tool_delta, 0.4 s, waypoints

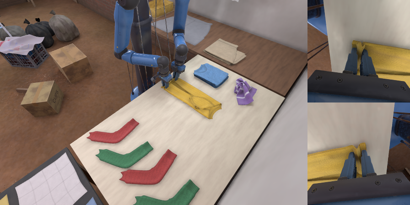R 71 798 790, 11 99 11, -69 0 72, 17. L 148 797 866, -12 99 -11, 69 0 -72, 13. Base. Camera 1566, -1 78 62, 100 2 0

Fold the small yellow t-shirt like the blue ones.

R500495502500500501491 L501506502500500500495 B500500500
